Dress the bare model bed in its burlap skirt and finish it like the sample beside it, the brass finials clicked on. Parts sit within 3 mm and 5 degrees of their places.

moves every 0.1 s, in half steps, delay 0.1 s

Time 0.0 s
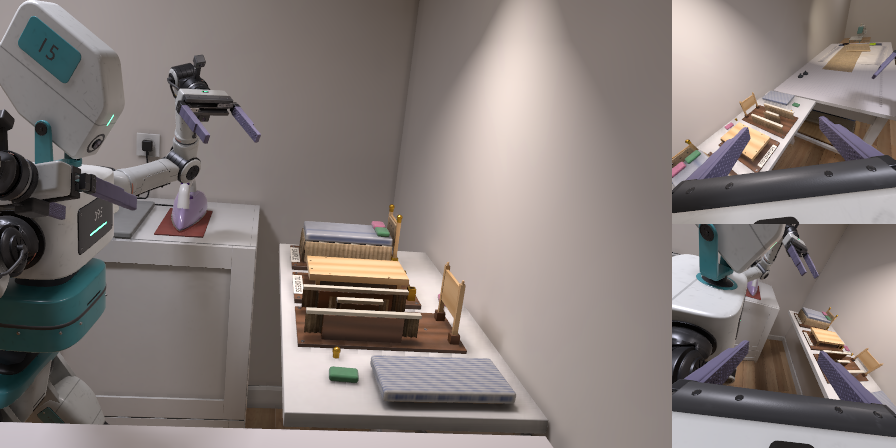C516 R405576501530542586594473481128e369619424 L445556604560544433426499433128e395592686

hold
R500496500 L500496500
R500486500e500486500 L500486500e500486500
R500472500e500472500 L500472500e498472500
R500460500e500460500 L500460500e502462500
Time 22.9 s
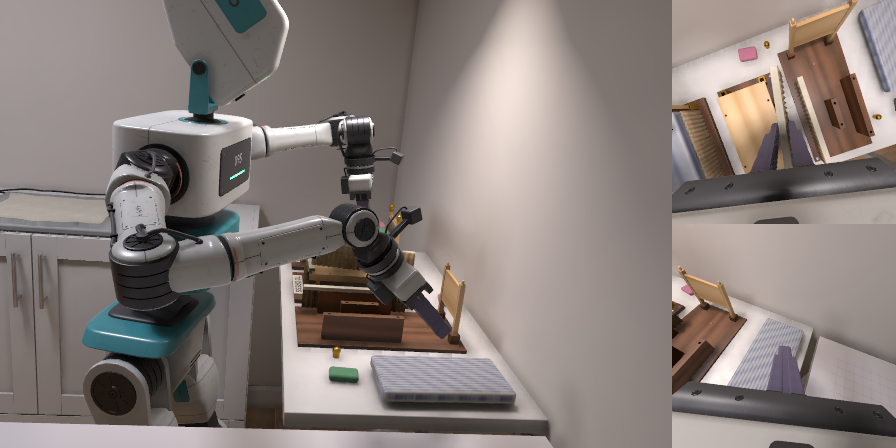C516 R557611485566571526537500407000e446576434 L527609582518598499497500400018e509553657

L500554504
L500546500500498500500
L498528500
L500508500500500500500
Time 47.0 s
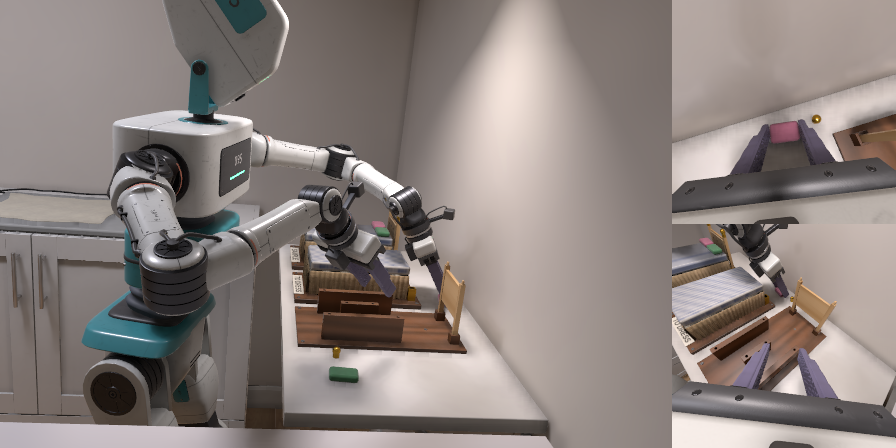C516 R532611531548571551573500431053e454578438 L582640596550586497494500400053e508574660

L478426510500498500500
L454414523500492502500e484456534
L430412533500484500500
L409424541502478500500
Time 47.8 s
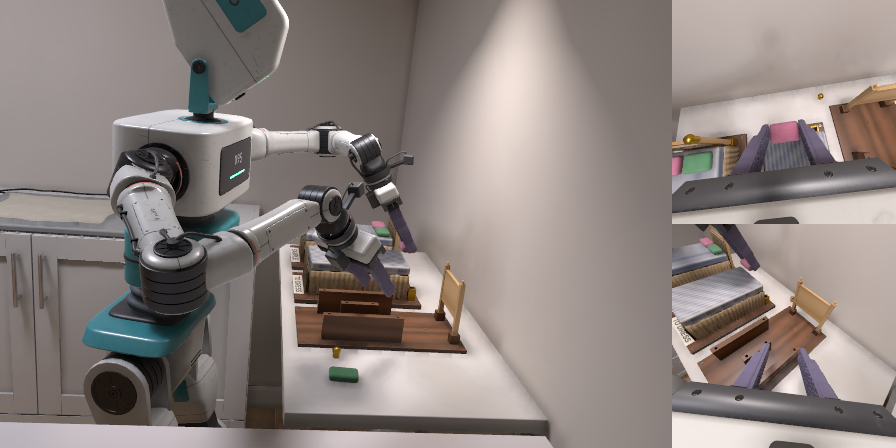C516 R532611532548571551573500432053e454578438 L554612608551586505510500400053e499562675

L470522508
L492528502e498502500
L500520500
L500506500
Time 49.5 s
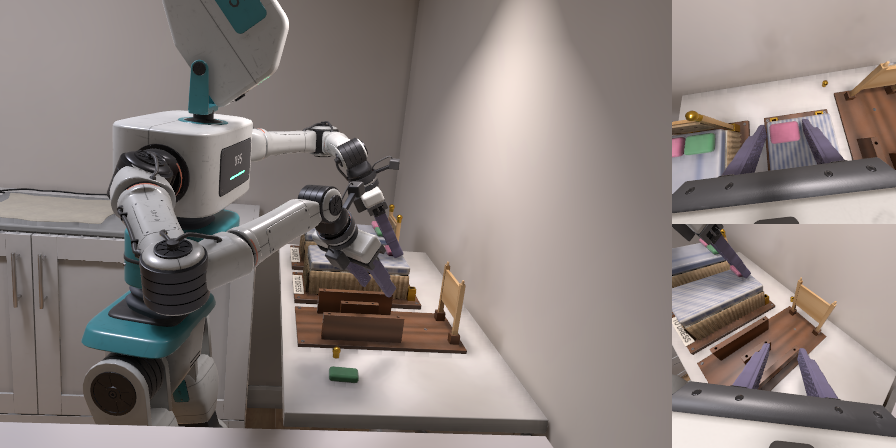C516 R532611532548571551573500432053e454578438 L548617610550586505510500401067e496563679

R496526466498518502500 L492460500500502498461
R485540442494536506500 L504448498500514494500
R475550422492550510500 L524446496500530490500
R467552412492560512500 L554446495500550484500
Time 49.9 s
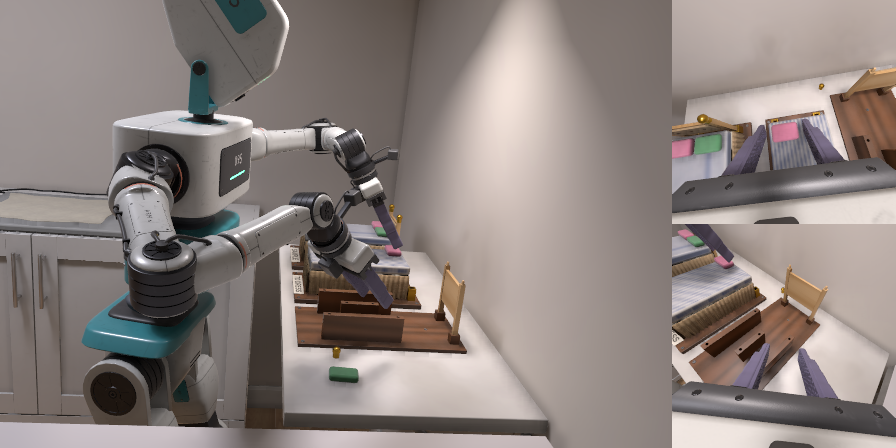C516 R530617524553573542562500422053e450579436 L548610609552585503506500400067e494560680

R461552409494564514500 L576446495496564480500
R457550411496564514500 L588458495494570478500
R459548417496556514500e476496492 L592470495492568478500
R469540438498538510500 L578482497492552482500
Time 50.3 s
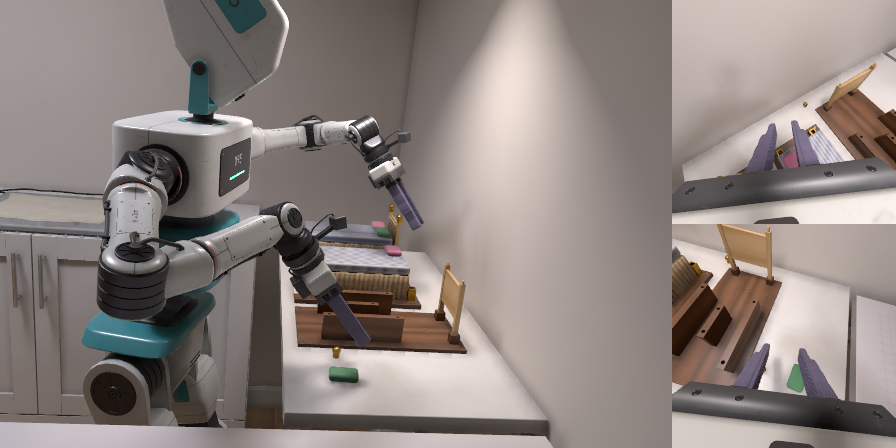C516 R522628505559580513520501402053e441579434 L562599608558578476463500407028e486561688

R481528462500522506500 L556492499492534488500
R490516480500510504500 L530500500496516494500
R496506494
hold
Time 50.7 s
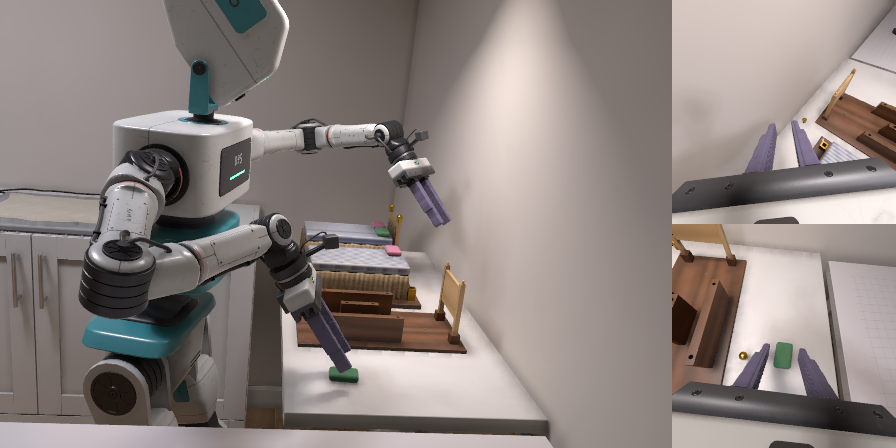C516 R517634495556583501501501400053e437578432 L575596608556571457438500421028e485564689

L500500500500500500500
hold
hold
hold
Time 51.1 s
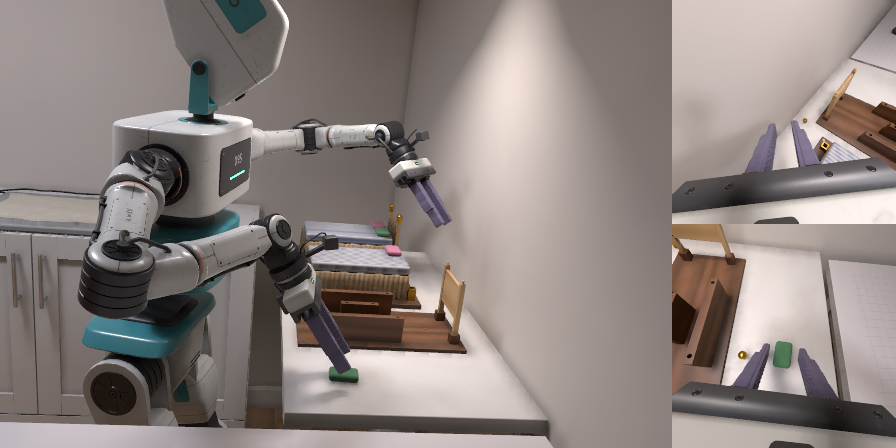C516 R517634495556583501501500400053e437579432 L575596608556571456438500421028e485564689

R504512502
R508524502498500500500
R510530500
R508526500
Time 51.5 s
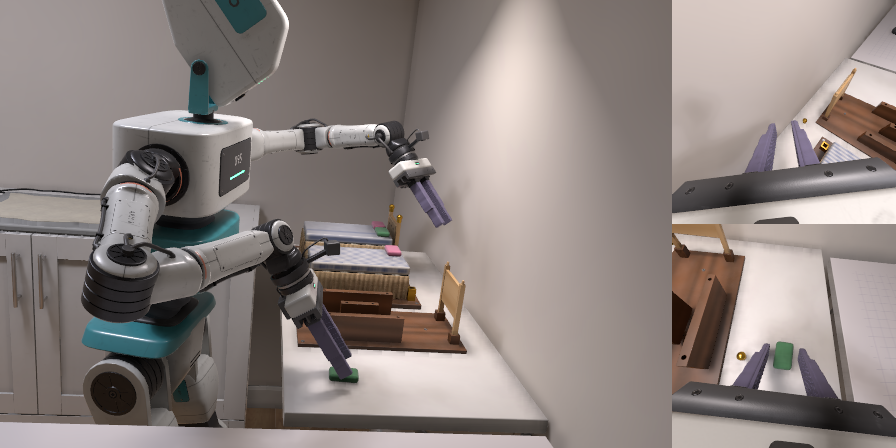C516 R518638495556583500501500400053e438580433 L575596608556571457438500421028e485564689

R504516500
hold
hold
R500500502500500500477
hold
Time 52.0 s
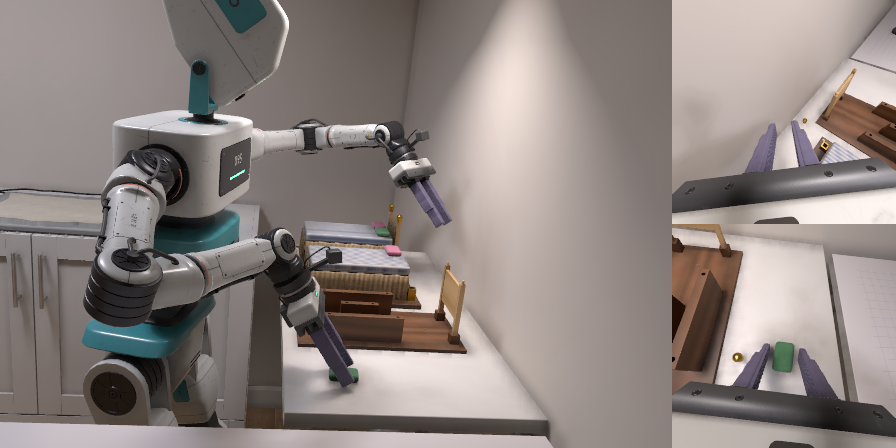C516 R519641495556583500501500400053e439582433 L575596608556571456438500421028e485564689

R500500500
hold
hold
hold
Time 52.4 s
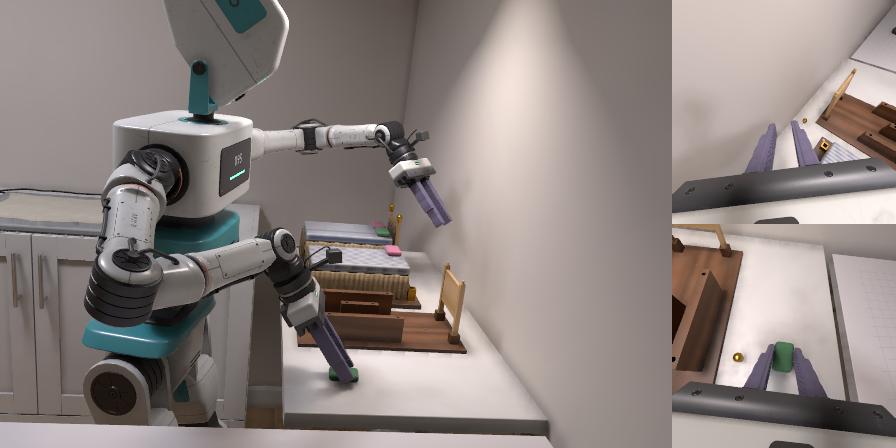C516 R519641495556583500501500400035e439582433 L575596608556571456438500421028e485564689

R500500500500500500493
R500500500500500500504
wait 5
R500478500
R500458504
R506450518500492500500
R515452540500480500500
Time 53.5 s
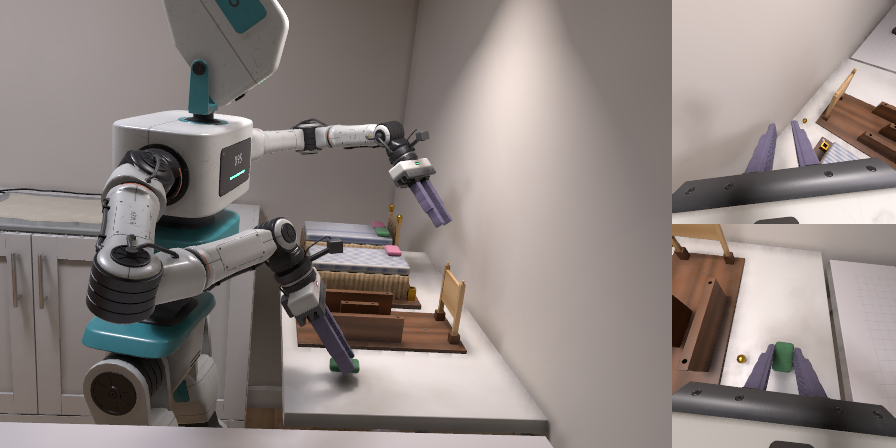C516 R519635496556583500501500400035e439580433 L575596608556571457438500421028e485564689

R525454572500466500500
R535454602500454500500e576498527
R540458617500444500500
R540464623502440500500
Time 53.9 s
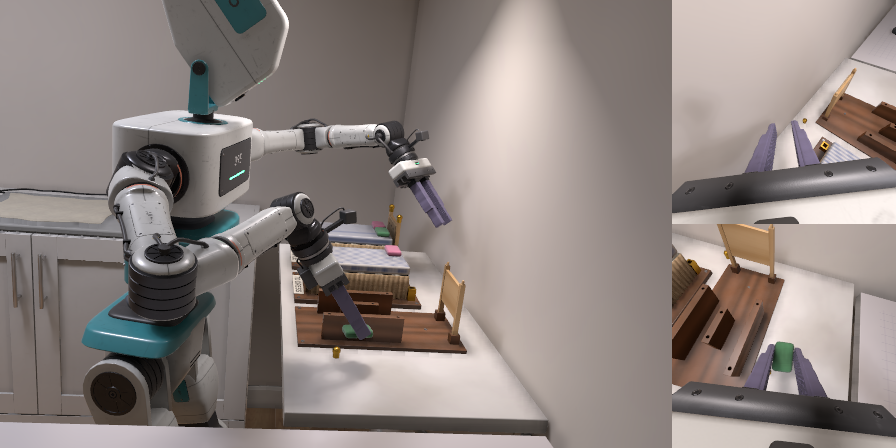C516 R525625514553583516530499404035e451580437 L575596608556571457438500421028e485564689

R536470624502436498500
R534472624502432498500
R534474624502430498500
R534478624502432498500
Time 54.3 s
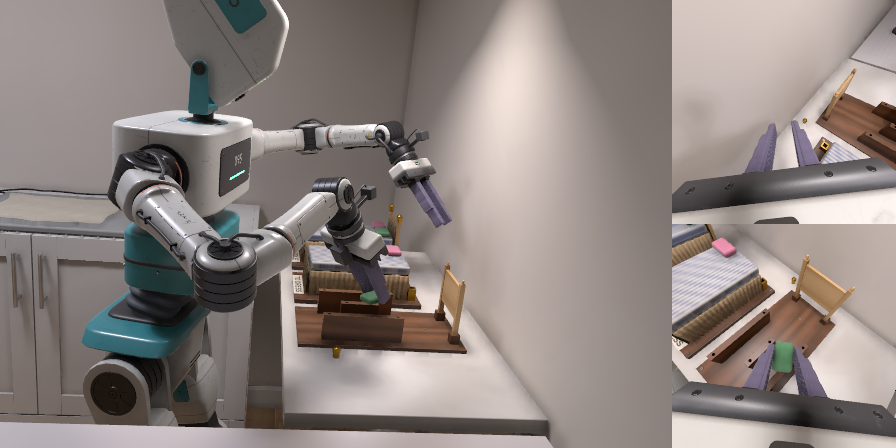C516 R533618541539583540572500430035e469580448 L575596608556571457438500421028e485564689

R532482624500432498500
R530484622500434498500
R530484620500438498500
R532486618500442498500
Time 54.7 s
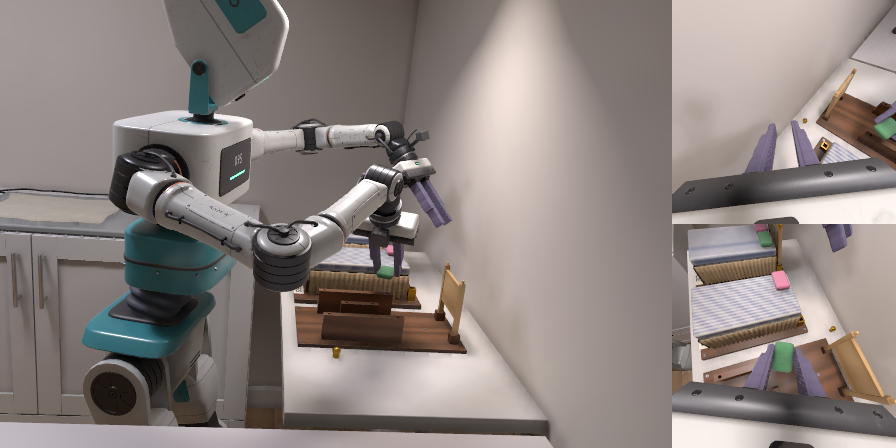C516 R540614568514583554597500474035e487579469 L575596608556571457438500421028e485564689

R530492614500450498500
R529496606502460498500
R523502580500476498500
R517510550
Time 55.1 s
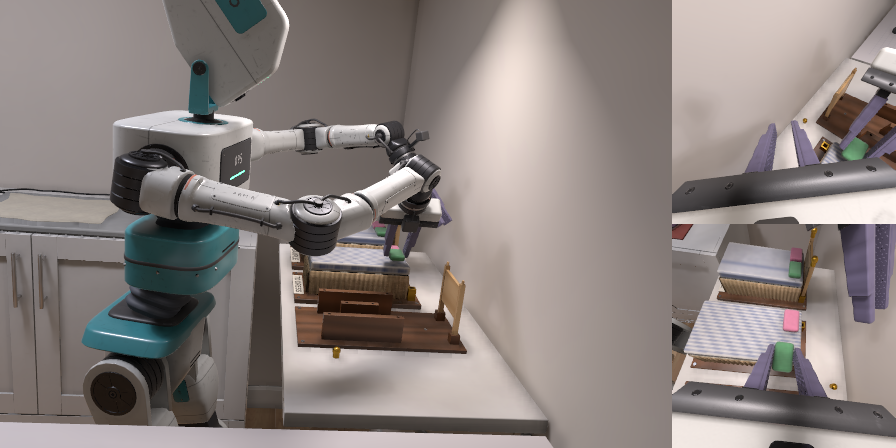C516 R546612592494582557600501510035e498574499 L575596608556571457438500421028e485564689

R510520522 L498500498
R506526506
R502520500
hold
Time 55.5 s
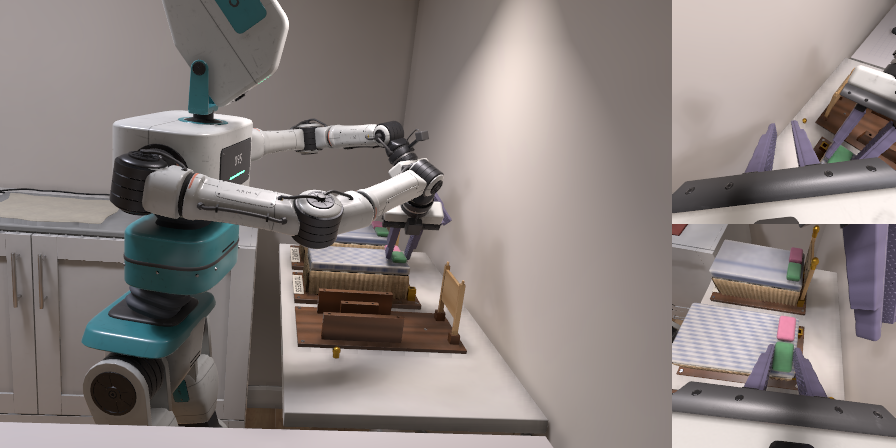C516 R548616597494583556599500511035e498573508 L575596608556571457438500421028e485564689

hold
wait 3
R502500498500500500514
hold
hold
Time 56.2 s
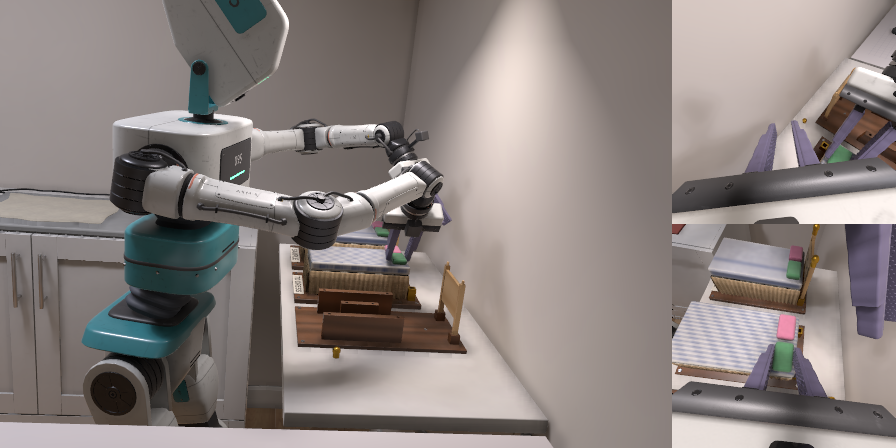C516 R548617597494583556599500510037e498574508 L575596608556571456438500421028e485564689

hold
hold
hold
R500480494 L502502482
R498462486502502500483 L501506458500504500500
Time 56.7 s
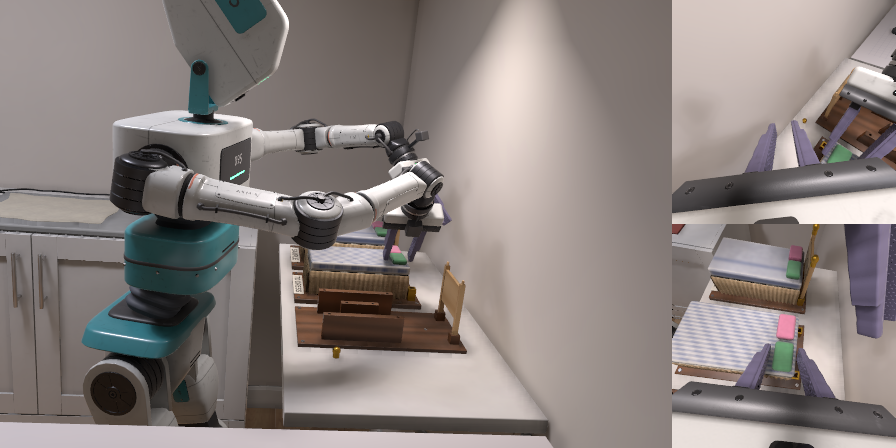C516 R548616597494583556599500510049e498574508 L575596608556571457438500421028e485564689

R492462474502510500500 L501510428506516506500e545488459
R481476462504520500500 L499512408512530512500
R471492448508532500500 L497512408516538514500
R465504436510540500500 L495512416516540514500
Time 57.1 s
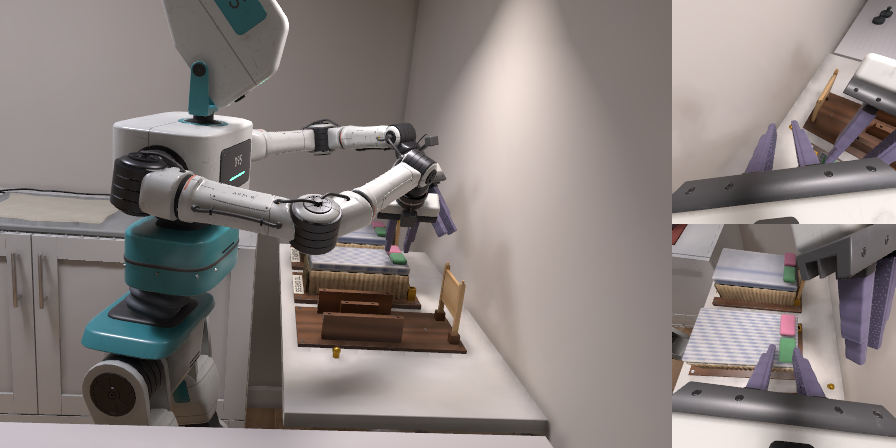C516 R545609590501581558600499499032e498573499 L575599591544576453427500432028e494562680

R463510427510546500500 L495510420518540514500
R465510410512556498500 L495512414522544512500
R467510394514564498500 L495514406524550512500
R468508382514564496500 L495514402524550508500
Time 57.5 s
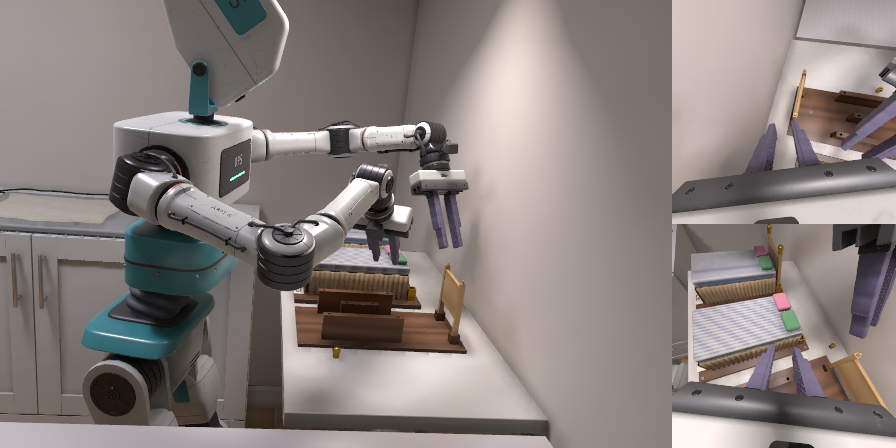C516 R538611572527576559592498460032e488579471 L574601573520587455408500460028e508559660

R474504374512558494500 L497514406524544506500
R478500372508536496500 L499516428518530502500
R484498376 L499514452510518500500
R491498402 L502510478
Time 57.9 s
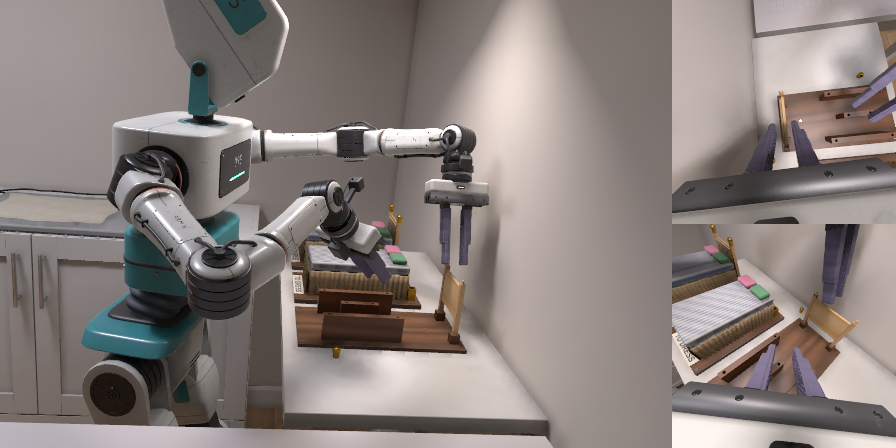C516 R533612544550570552573499431032e468582447 L573605555504594465401500488028e515556630

R497496432498500502500
R500498464
hold
L502500500
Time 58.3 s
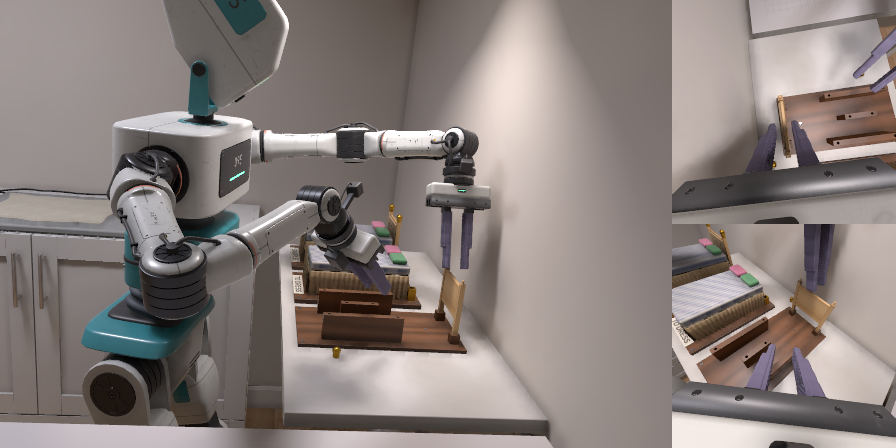C516 R532611532549570551572500431032e454580438 L573606553504594466401500489028e516556626

hold
hold
L500510498
L502522496500502500500
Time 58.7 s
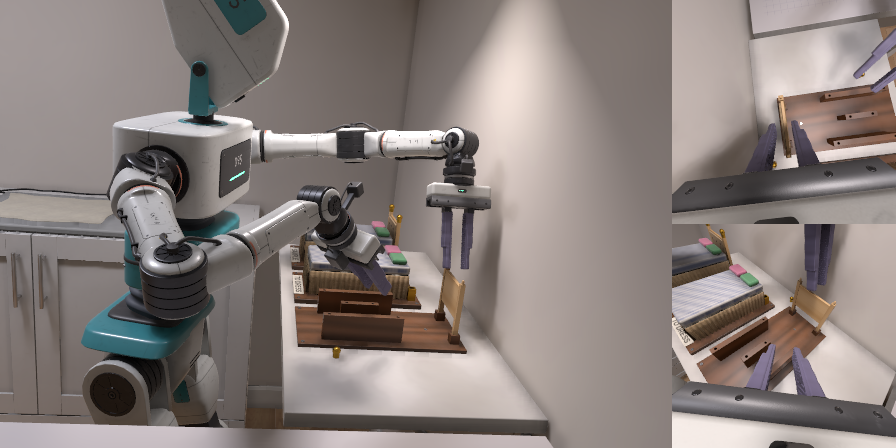C516 R532611532549571551572500431032e454580438 L573606553504594466401500489028e516556625

L502528496
L502528496
L500526496
L500524496
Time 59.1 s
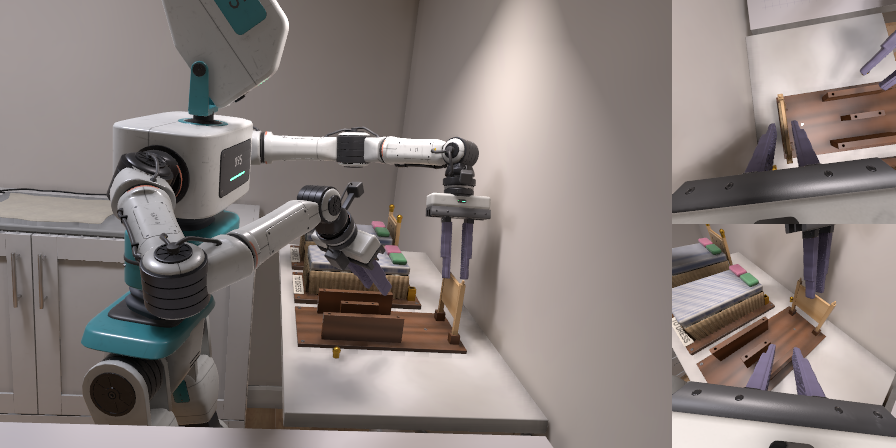C516 R532611532549571551572500431032e455580439 L574612552504594466400500490028e516559625

L500516496
hold
hold
L500498500500500500472
hold
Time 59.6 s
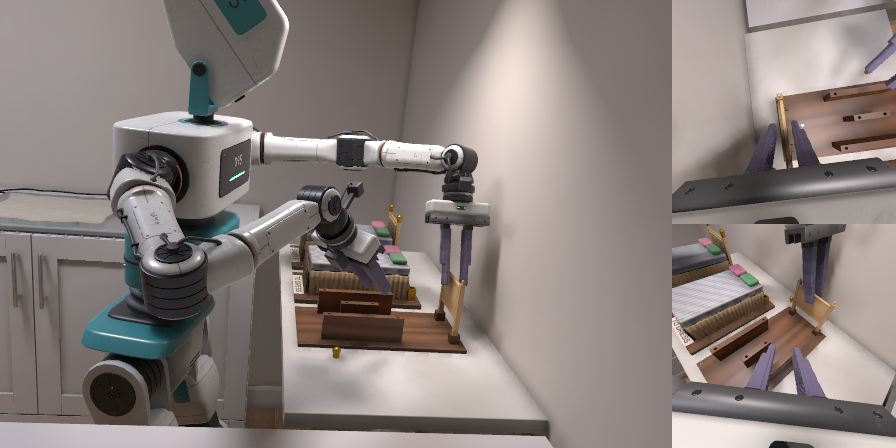C516 R532611532549571551572500431032e455580439 L573614551504594466400500490028e516560625

hold
hold
hold
hold
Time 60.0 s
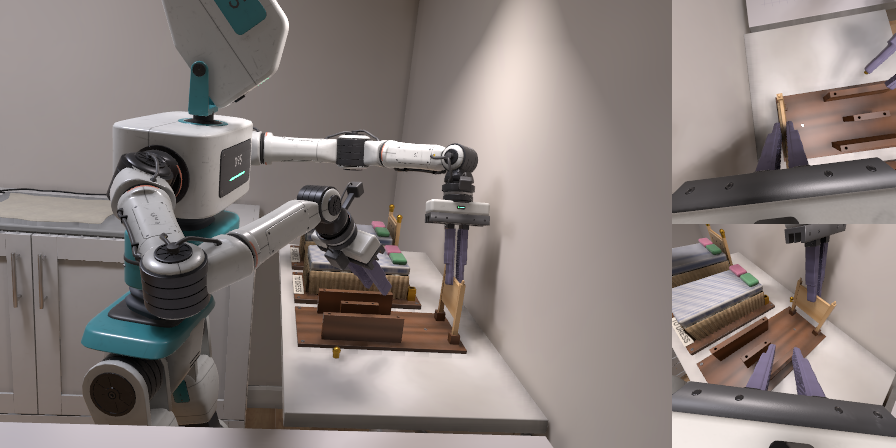C516 R532611532549571551572500431032e455580439 L574614552504594466400500490010e516560625

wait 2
L500476500
L502452502500496500500
L504436504500472500500
L508432508500446500500
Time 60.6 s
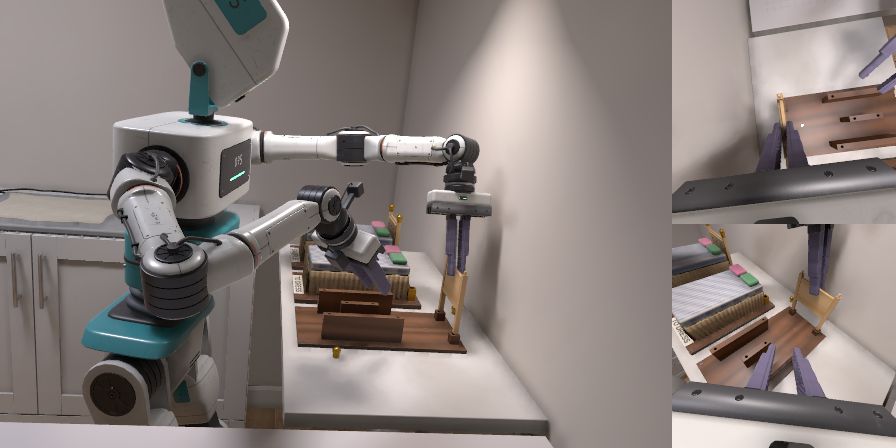C516 R532611532549571551572500431032e455580439 L574607552505594466401500486010e516558624

L514438520500432500500
L514452530500424500500
L513470542500422500500
L507484550500420500500
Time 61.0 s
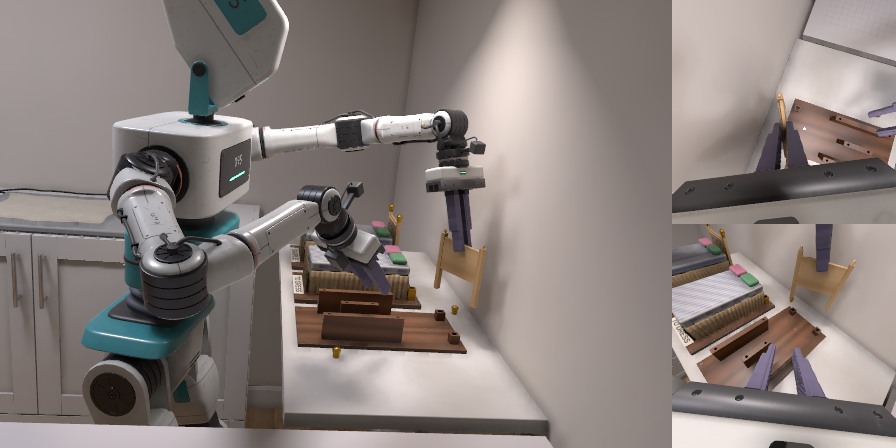C516 R532611532549571551572500431032e455580439 L576595557522594473421500438010e514549630

L501494554500420502500
L495500554500420502500
L491502552500420500500
L489502550500422500500
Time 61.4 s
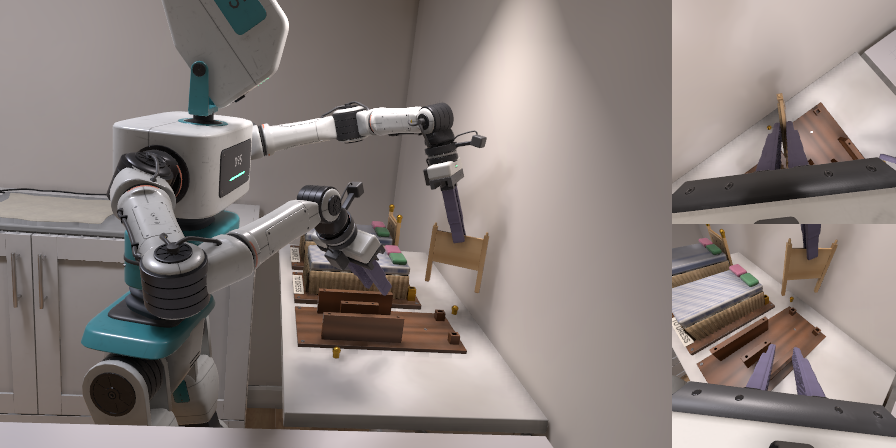C516 R532611532549571551572500431032e455580439 L576594568533594490470500405010e513545636

L485504550500422502500
L483504548500420502500e496478490
L481504548502420500500e498482486
L477504546500420500500
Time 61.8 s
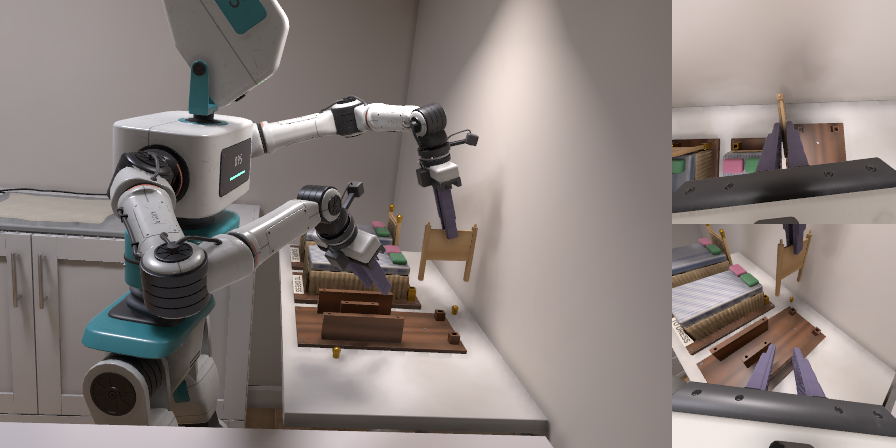C516 R532611532549571551572500431032e454579438 L573595579533594510529500404010e512541636

L475504546500420500500
L473502546500420500500
L469504546500420500500
L467506546500422500500e496486496
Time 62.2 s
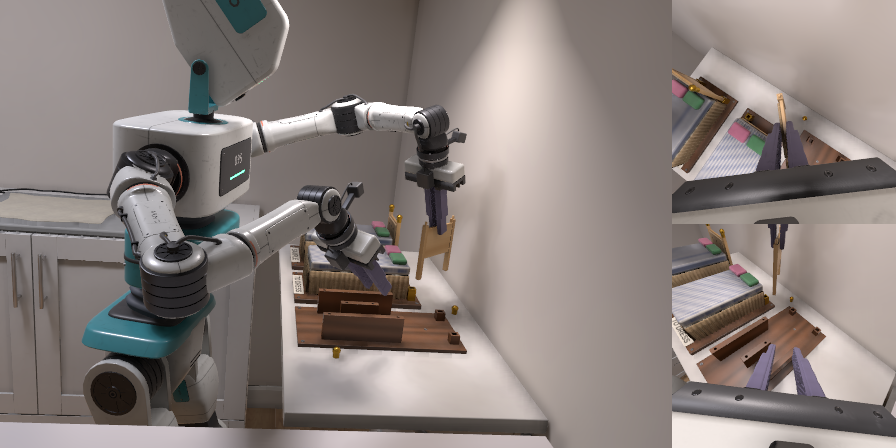C516 R532611532549571551572500431032e454579439 L567596589521594527578500438010e512540634

L463508549500422502500e490470498
L461506547500422500500e490474506
L465512542500432500500e492482512
L471520536500448500500e494490516
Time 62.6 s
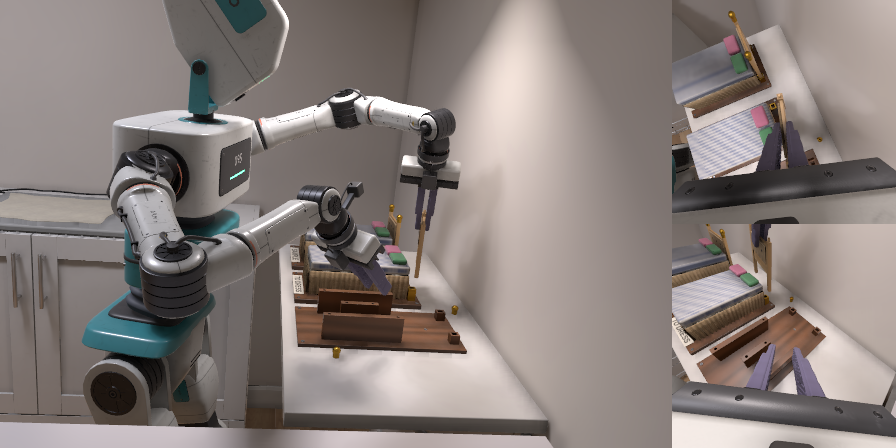C516 R532611532549571551572500431032e454579438 L559597600503594534600500491010e510535635

R500500500 L480526520500470500500
L492528506
L498520502
hold
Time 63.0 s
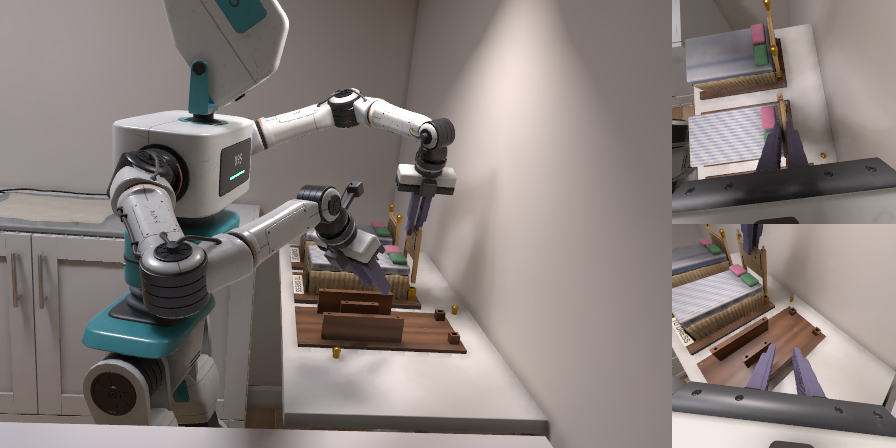C516 R532611532549571551572500431032e454579438 L556603604496594534599500510010e509535638

L500500500500500500500
hold
hold
L500502498
L498506498
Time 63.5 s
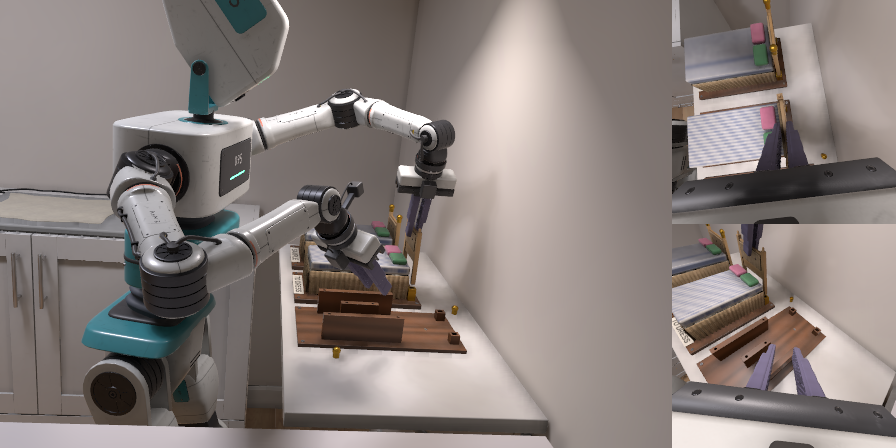C516 R532611532549571551572500431032e454579438 L556603604496594534599500510010e510536638

L498510500
L500512500
L500516500
L500516500
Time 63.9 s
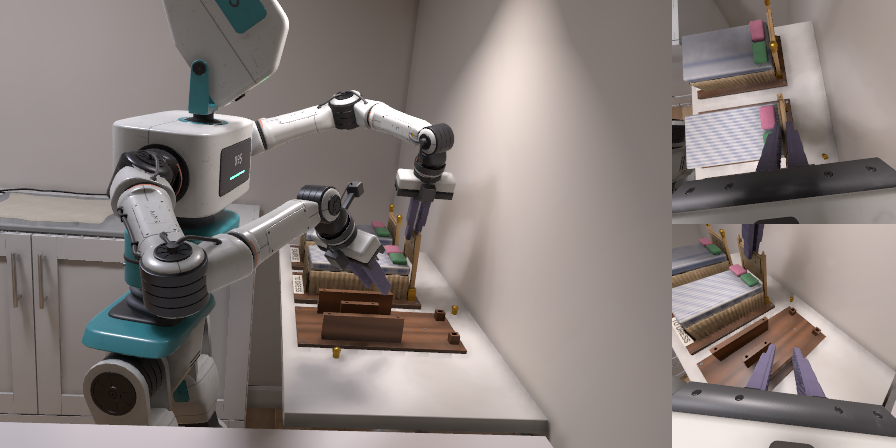C516 R532611532549571551572500431032e454579438 L556606603496594534599500510010e510536638

L500510500
hold
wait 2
L500510500
L500520500
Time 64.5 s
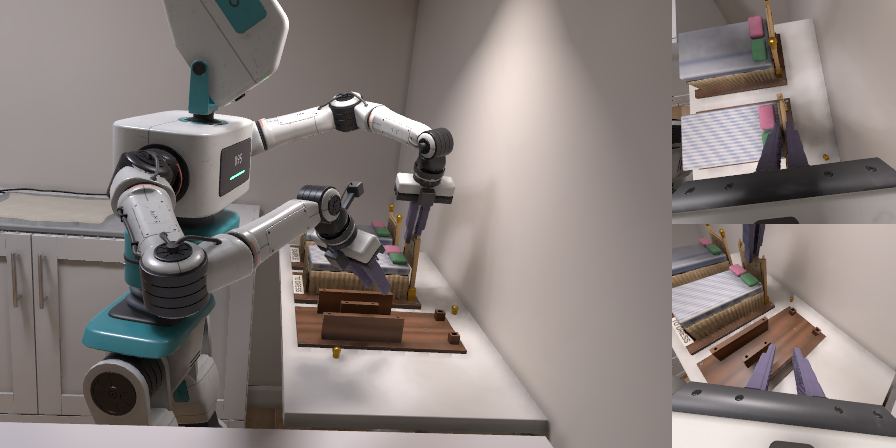C516 R532611532549571551572500431032e454579438 L556608603496594534599500510010e510537638

L500524500
L500520500
L500516500
L500510500
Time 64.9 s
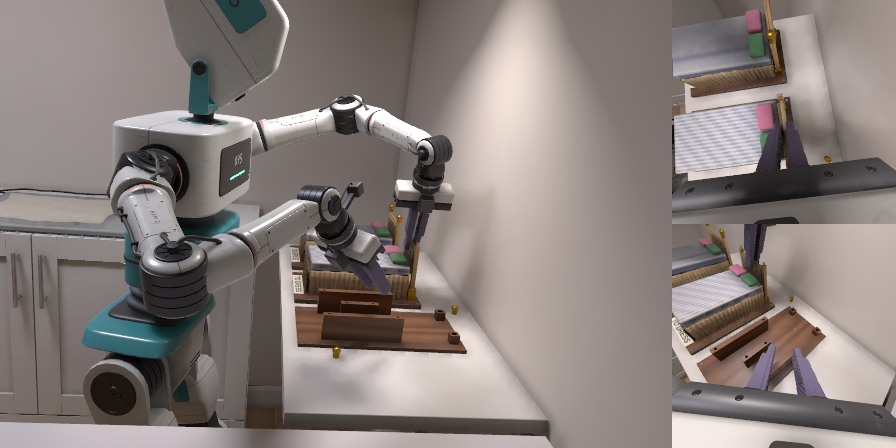C516 R532611532549571551572500431032e454579438 L556612603496594534599500510010e511539638

hold
hold
L500502500500500500514
hold
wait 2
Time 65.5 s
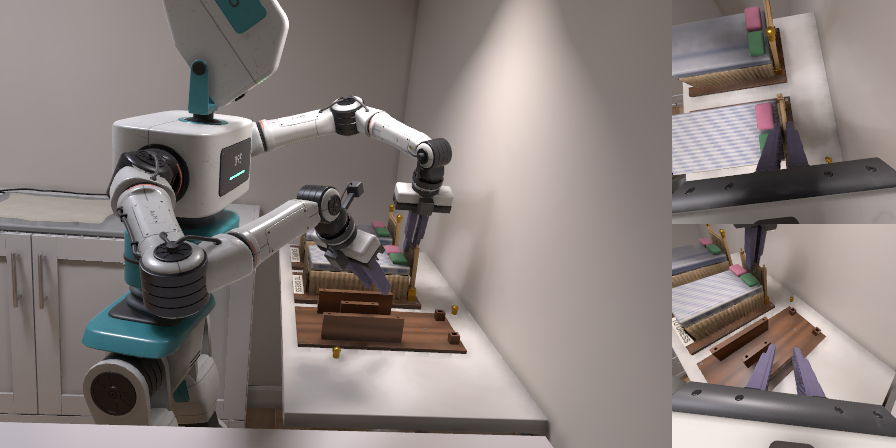C516 R532611532549571551572500431032e454579438 L556613603496594534599500510010e511540638

L500502500
hold
hold
hold
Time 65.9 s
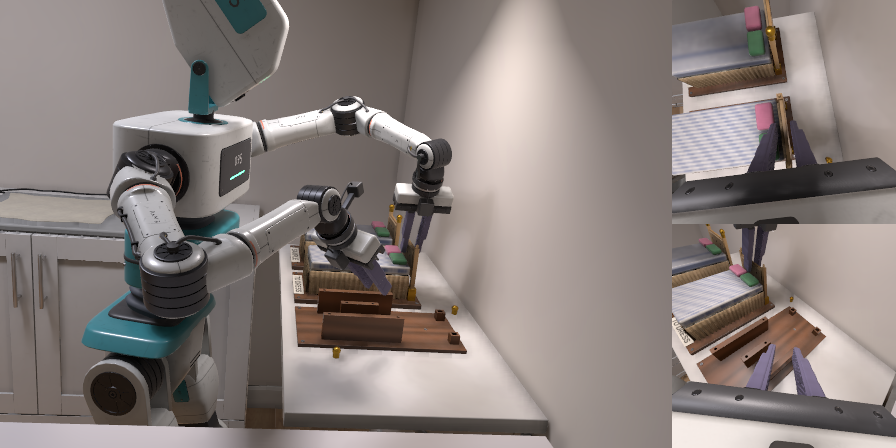C516 R532611532549571551572500431032e454579438 L556614603496594534599500510024e511540638

hold
hold
hold
R488512490 L500480496
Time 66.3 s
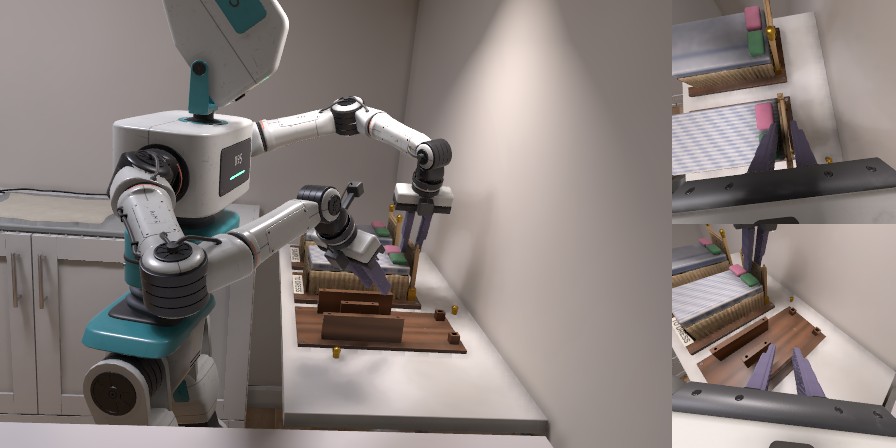C516 R532611532549571551572500431032e454579438 L556614603496594534599500510024e511540638

R474526476 L500458494500504500500
R453544457 L502442498504514500500
R441558445498500502500 L506438510508528500500
R437566441498498504500 L510442534510544500500
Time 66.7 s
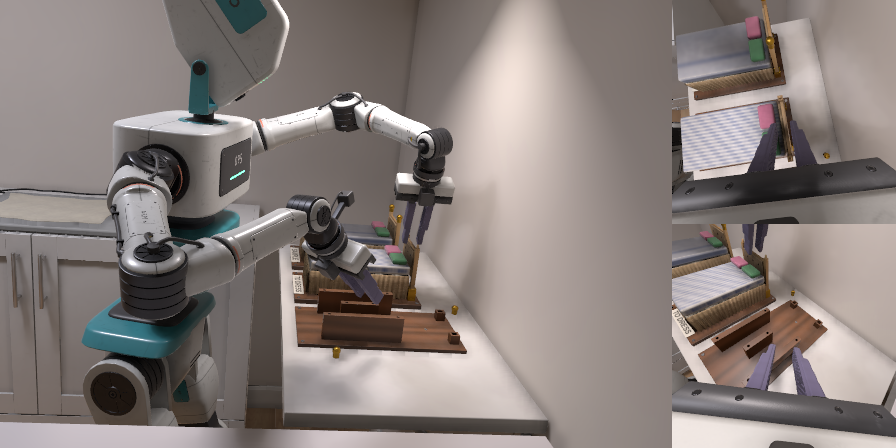C516 R526617527549571551572499431032e445579435 L556606603498594535600500505024e510537637

R439566443496498504500 L513452556514556498500
R455554459 L515466570516564496500
R474538476498500502500 L517476574516570496500
R490522488 L519486574516570494500
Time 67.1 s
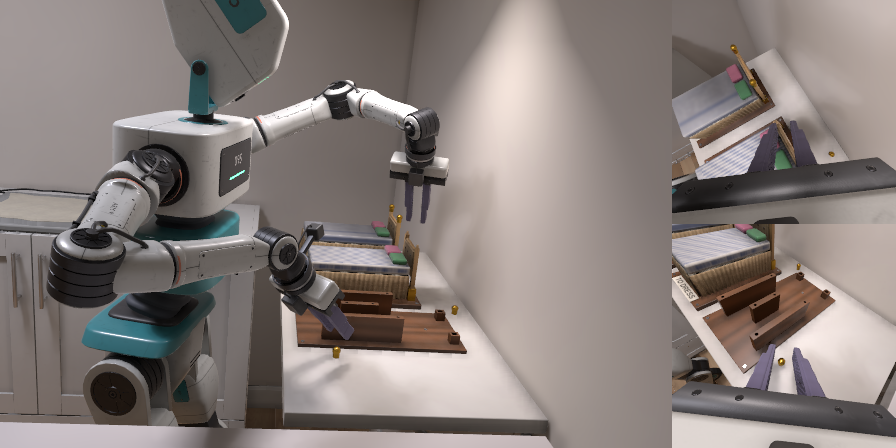C516 R514630515547572550573499432032e427575430 L559595613516590542594499466024e505530647

L519492570514570490500e447500601
L519496566512570488500e437512609
L517500564510570488500e430532613
R500500500 L515504564510572486500e416554617
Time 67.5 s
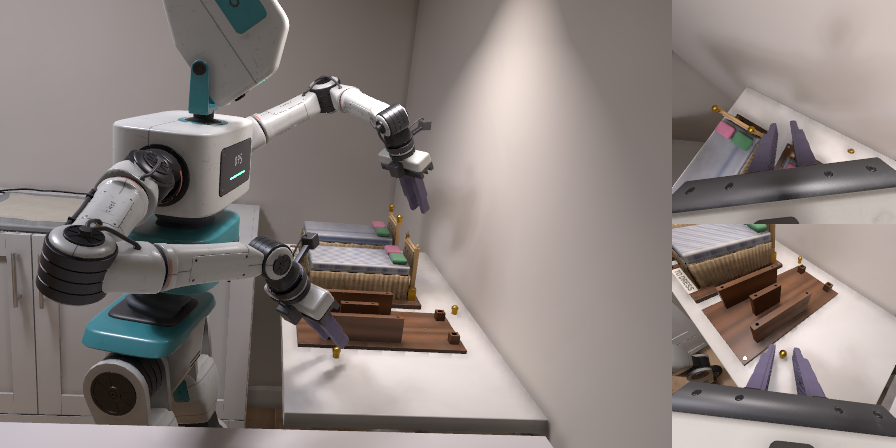C516 R513633513547573550573500432032e426574430 L563593629543583535563500422024e494531669

L515506564508572484500e400572615
L513510568504570484500
L511512568502566486500
L509514560502552488500
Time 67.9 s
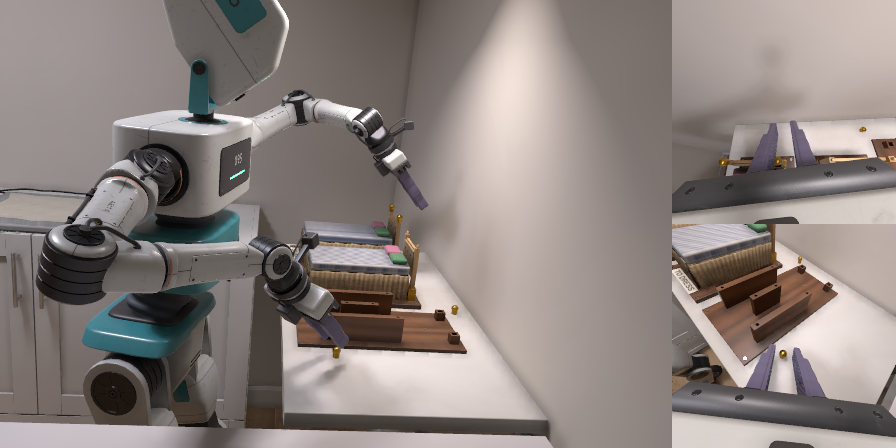C516 R513633513547573550573500432032e426574430 L566594643565575509514500401024e473546694

L507510544500534490500
L502506522500516496500
hold
L500502500502500500500
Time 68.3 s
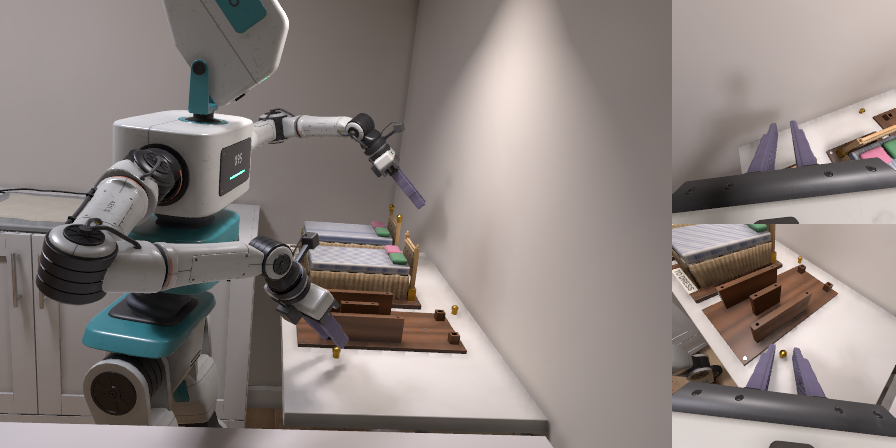C516 R513633514547573550573500431032e426574430 L567596652570571490486500401024e459560701

hold
hold
hold
R504514506
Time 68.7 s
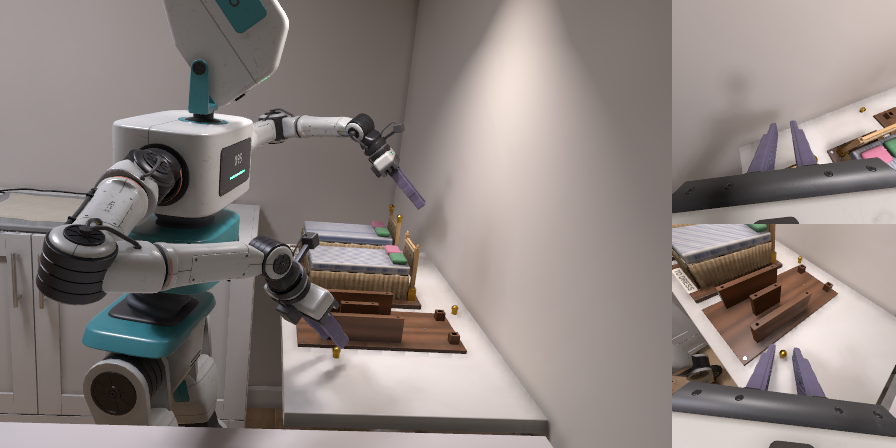C516 R513633513547573550573500431032e426574430 L567596652570571490486500401024e459560701

R510528512
R512534512
R510532510
R506520506
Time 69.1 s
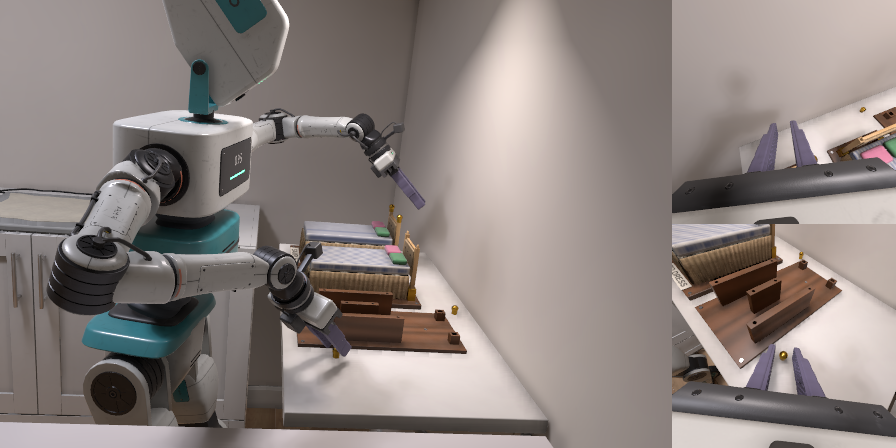C516 R515639516547573550573500432032e429577431 L567597652570571490486500401024e459560701

hold
hold
R500500500500500500468
hold
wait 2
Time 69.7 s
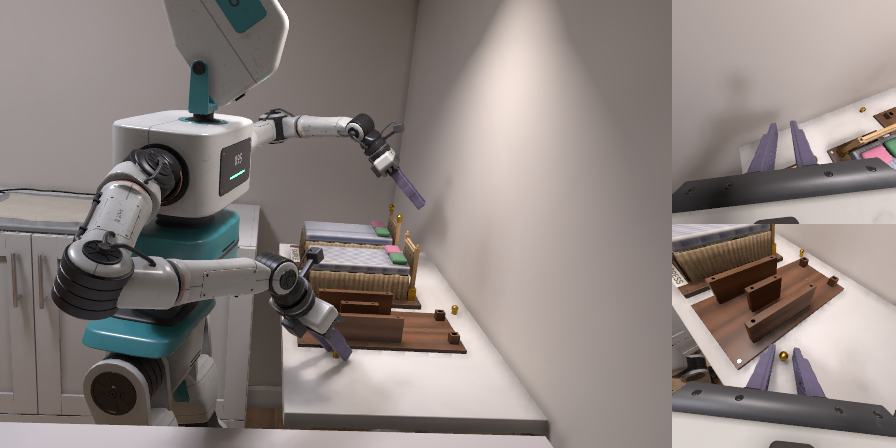C516 R515640516547573550573500432027e430579431 L567596652570571490486500401024e459560701

hold
hold
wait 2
R500478500
R500456502
